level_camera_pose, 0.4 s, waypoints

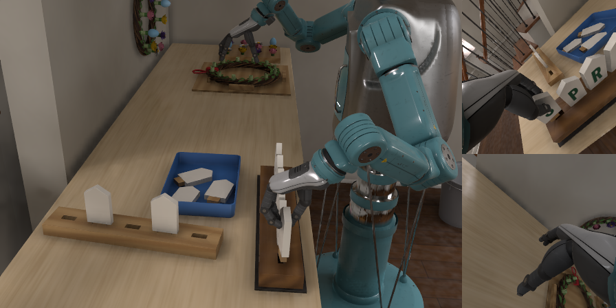R 38 455 1632, 0 100 0, -98 0 19, 96, tips 15 -12 123, 21 106 124, 4 106 125. L 114 531 787, -4 100 5, 99 4 -13, 8, tips 20 -34 124, 23 -59 125, 6 -56 123. Base. Camera 658, 1 45 89, 100 -2 0
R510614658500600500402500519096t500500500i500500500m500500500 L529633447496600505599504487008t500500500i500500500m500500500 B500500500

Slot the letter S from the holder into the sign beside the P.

L528633447496599513598506480000t498485495i499511496m500505499
